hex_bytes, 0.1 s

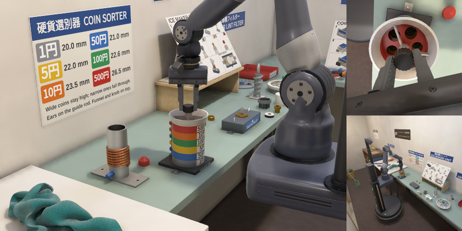R 40 396 1215, 0 100 0, -99 0 10, 31. Base. Camera 586, 0 33 94, 100 1 0

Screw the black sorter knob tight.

8008008007FF7FF933FF4800800800
